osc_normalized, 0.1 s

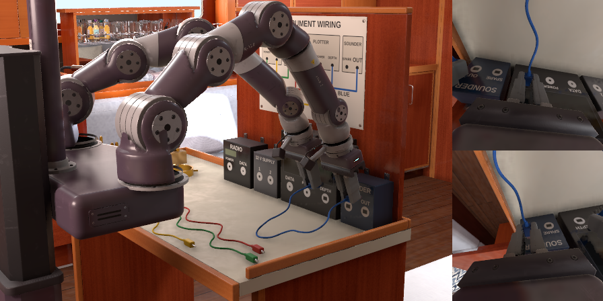R 596 -175 941, 34 1 -94, 0 100 1, 16. L 598 -40 945, 35 1 -94, 0 100 1, 16. Base. Camera -496 -1219 1398, 56 80 -23, 82 -58 -1

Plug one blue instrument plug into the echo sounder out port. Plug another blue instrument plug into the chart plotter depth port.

[0.001, 0.000, -0.013, 0.000, 0.000, 0.000, 1.00, 0.002, 0.000, -0.019, 0.000, 0.000, 0.000, 1.00, 0.000, 0.000, 0.000]
